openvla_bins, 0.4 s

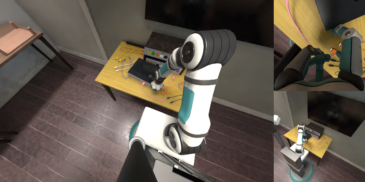R 176 -12 894, 1 42 91, 95 29 -14, 51, tips 0 12 128, 61 -21 147, 39 53 147, 14 -18 84, 16 10 107. Base. Camera 1637, 0 -42 -91

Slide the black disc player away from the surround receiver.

100 134 125 128 128 128 94 128 128 128 131 131 129 128 128 128 128 128 128 128 128 128 128 128 128
